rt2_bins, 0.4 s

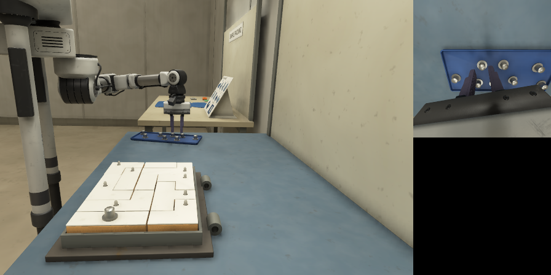R 615 79 52, 0 0 -100, -94 35 0, 28. Base. Camera 243 -1010 316, 42 87 -25, 91 -42 3

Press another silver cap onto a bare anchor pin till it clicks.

0 128 128 110 128 128 128 255 128 128 128
